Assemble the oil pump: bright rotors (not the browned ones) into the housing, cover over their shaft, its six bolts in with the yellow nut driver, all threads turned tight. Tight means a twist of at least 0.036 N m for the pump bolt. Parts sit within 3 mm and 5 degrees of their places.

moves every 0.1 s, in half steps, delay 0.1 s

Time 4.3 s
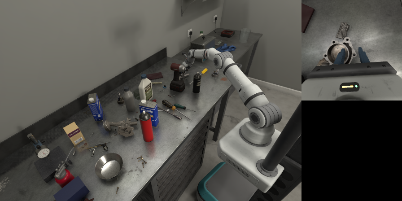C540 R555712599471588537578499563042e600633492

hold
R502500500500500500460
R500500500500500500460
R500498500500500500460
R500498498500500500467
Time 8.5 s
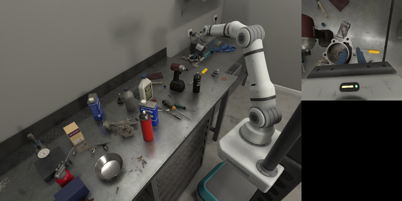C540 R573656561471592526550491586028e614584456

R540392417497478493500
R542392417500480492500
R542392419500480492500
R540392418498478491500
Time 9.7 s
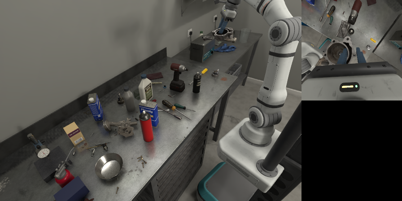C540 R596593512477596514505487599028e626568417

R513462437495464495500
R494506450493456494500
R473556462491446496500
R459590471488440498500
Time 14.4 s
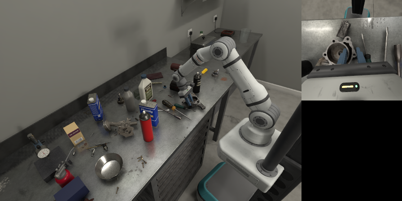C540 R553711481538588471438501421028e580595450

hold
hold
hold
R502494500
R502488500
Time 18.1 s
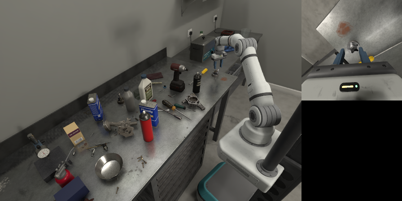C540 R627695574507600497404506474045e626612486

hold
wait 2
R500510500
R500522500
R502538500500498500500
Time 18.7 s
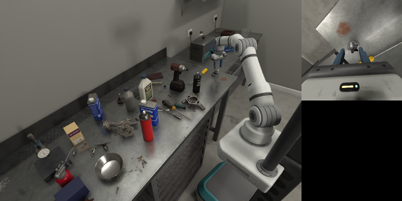C540 R627696574507600497404506474045e626612486

R502544498
R502538498
R502524498
R502512500
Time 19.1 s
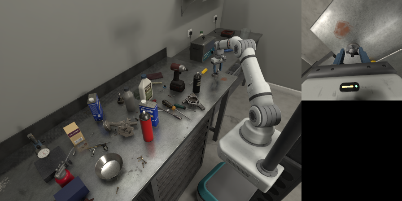C540 R627704574507600497404506473045e626614487

hold
hold
R500498500500500500460
R500498500500500500460
R500500500500500500460
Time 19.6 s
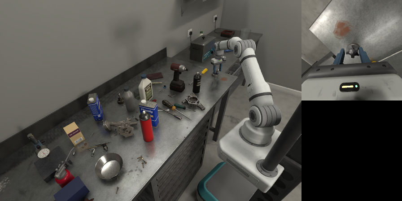C540 R627705574507600498404506473045e626615488

R500500500500500500460
hold
hold
R500500498
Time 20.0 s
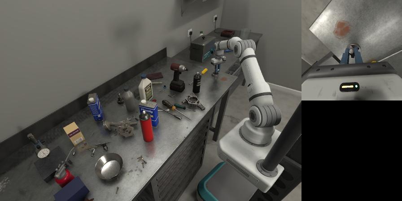C540 R627705574507600498404506473016e626615488

hold
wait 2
R500494498
R501488496
R502476492
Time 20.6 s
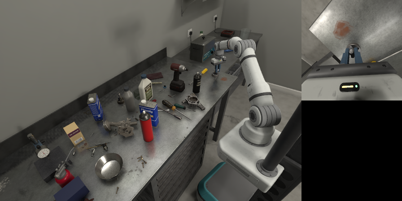C540 R627704574507600497404506473015e626614487

R502466490
R502468492
R501478494
R500488498
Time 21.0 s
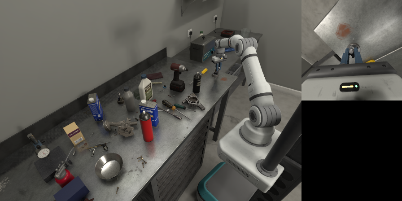C540 R628699572507600498404506473015e626611485

hold
hold
hold
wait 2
R498490489500498500500
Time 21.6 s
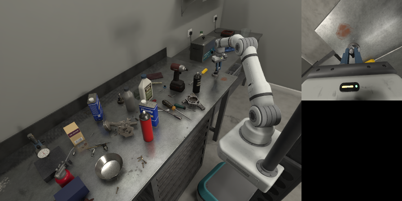C540 R628698572507600497404506473015e626611485

R497478475498494498500
R492460453497488497500
R489444436493482494500
R485428417491476492500
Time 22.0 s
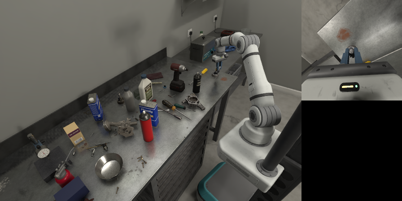C540 R627693566509600496406507468015e626606481

R483418404491474492500
R483412398491472492500
R480414400490470490500
R469426404488468489500
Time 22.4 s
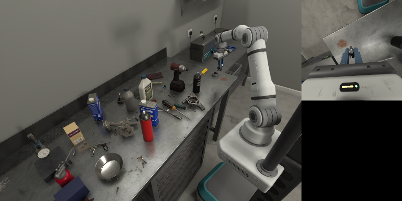C540 R623677548516599493414510450015e623590466

R454444406488466489500
R435466413486464489500
R417484419486460487500
R401500426484456486500
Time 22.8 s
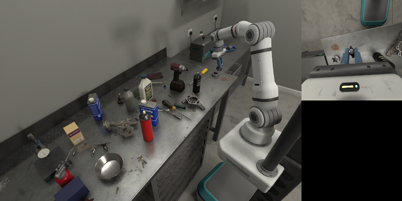C540 R613668529525596490429511430015e619580451

R395508429484456486500
R393512428484456486500
R392514430486456487500
R394514430486456487500
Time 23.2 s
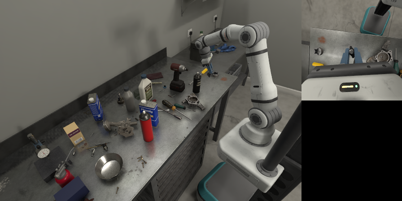C540 R592669515538592490455509411015e609579445

R396518431486458487500
R403528428486462489500
R411540428488466491500
R426552433491474494500
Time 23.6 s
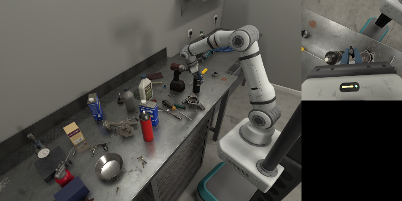C540 R571674501548587494483503402015e598580441

R441560442493482494500
R460564459497490497500
R475562472497494497500
R488552487
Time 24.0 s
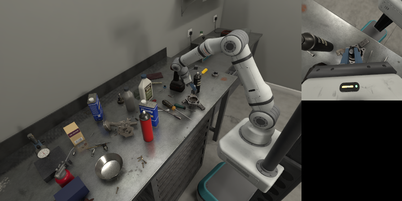C540 R560687491552585497495499400015e588584440

R495542495
R500528500
R502516500
R500506500
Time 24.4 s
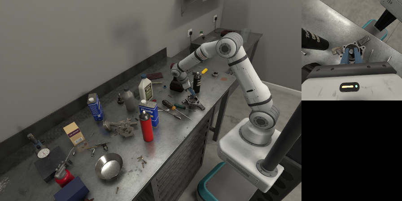C540 R559695490552585496496499400015e584588442

hold
hold
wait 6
R500500500502498500500
R500500500504496501500
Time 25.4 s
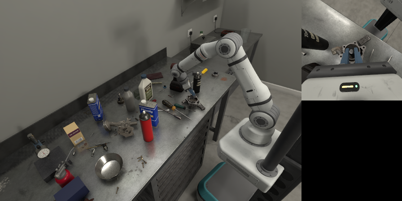C540 R559695490552585497496499400015e583588442

hold
R500498500502498500500
R500502500
R500506500
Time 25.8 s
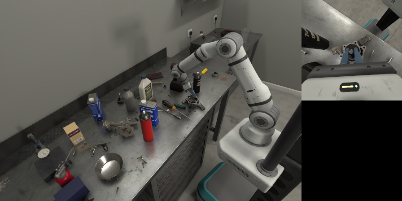C540 R559696490552585499498501400015e584587442

R500510500
R500510500
R500510500
R500510500
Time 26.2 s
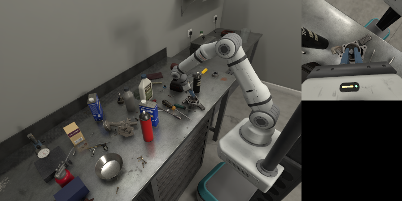C540 R559698490552585499498501400015e583588443

R500510500
R500510500
R500510498
R500510498
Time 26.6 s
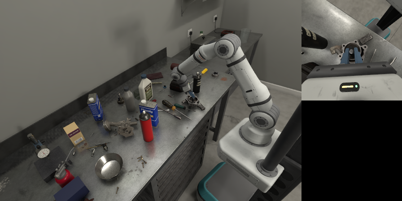C540 R559700490552585499498501400015e582589443

R500510500
R500510500
R500510500
R500510500
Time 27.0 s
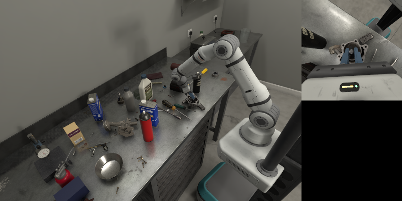C540 R559703490552585499498501400015e581590444

R500510500
R500510500
R500508500
hold
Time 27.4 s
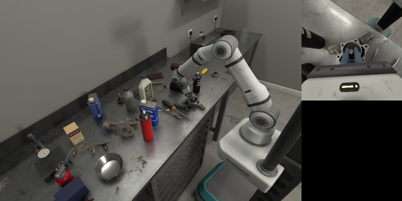C540 R559705490552585499498501400015e580591445

R500498500
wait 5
R500500500500500500525
hold
hold
hold
hold
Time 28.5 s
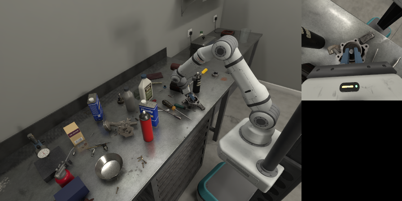C540 R559705490552585499498500400015e580591445

hold
hold
hold
R500498500
